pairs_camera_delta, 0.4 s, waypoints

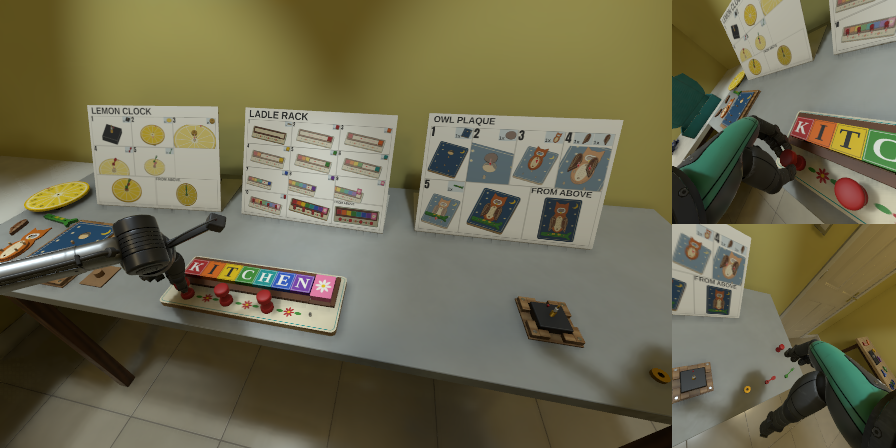R 480 48 276, 2 78 63, 84 -35 41, 96, tips 15 -12 123, 21 106 124, 4 106 125, -13 107 122, -28 104 102. L -316 118 560, -2 77 64, 64 50 -58, 18, tips 16 -30 123, 23 -65 125, 5 -63 124, -10 -40 60, -21 -40 54. Base. Head 11 32. Camera 495, -3 -77 -63

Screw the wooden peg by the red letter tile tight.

R: position x=+0 y=+0 z=+0 thumb thumb_x=+0 thumb_y=+0 thumb_z=+0 | L: position x=-1 y=+1 z=+0 rotation rx=-0.7 ry=+36.0 rz=+30.0 grip=-15 thumb thumb_x=+2 thumb_y=-25 thumb_z=-10 index index_x=-2 index_y=+13 index_z=-4 middle middle_x=+0 middle_y=+9 middle_z=-4 ring ring_x=+0 ring_y=-1 ring_z=-3 little little_x=+0 little_y=-1 little_z=-3 | base forward=+0 left=+0 turn_left=+0.0 | head pan=+0.1 tilt=-0.1
